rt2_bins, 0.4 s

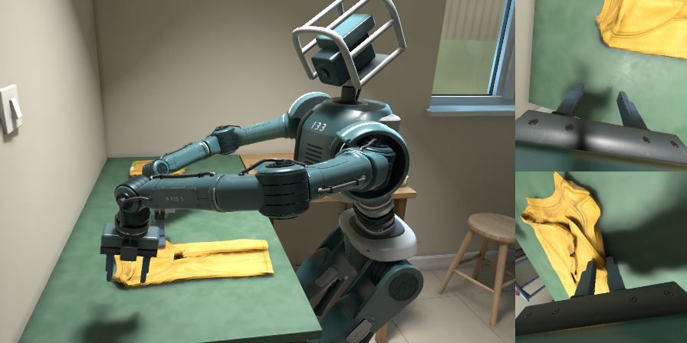R 528 -29 22, -7 52 -85, 10 -85 -52, 19. L 581 246 94, 17 -17 -97, -99 -6 -16, 58. Base. Camera 436 1079 616, -15 -93 -33, -99 15 3

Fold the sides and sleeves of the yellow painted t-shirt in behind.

0 128 127 127 128 128 128 224 128 128 128 128 128 128 120 128 128 128
